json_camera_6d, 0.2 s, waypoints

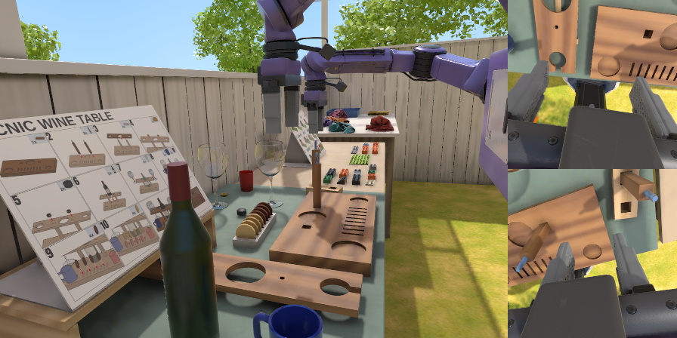R 205 -132 1096, 5 97 23, 48 -22 85, 46. L 59 -91 669, 5 97 24, 43 -23 87, 94. Base. Camera 1153, -5 -97 -24
{"right": {"position": [0.205, -0.132, 1.096], "rotation": [-0.877, -0.066, 0.475, 0.477, -0.225, 0.850], "gripper": 0.046}, "left": {"position": [0.059, -0.091, 0.669], "rotation": [-0.903, -0.057, 0.426, 0.427, -0.235, 0.873], "gripper": 0.094}, "base": [0.000, 0.000, 0.000]}

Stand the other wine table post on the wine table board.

{"right": {"position": [0.217, -0.131, 1.159], "rotation": [-0.855, -0.076, 0.512, 0.515, -0.230, 0.826], "gripper": 0.046}, "left": {"position": [0.059, -0.091, 0.669], "rotation": [-0.903, -0.057, 0.426, 0.427, -0.234, 0.873], "gripper": 0.094}, "base": [0.000, 0.000, 0.000]}
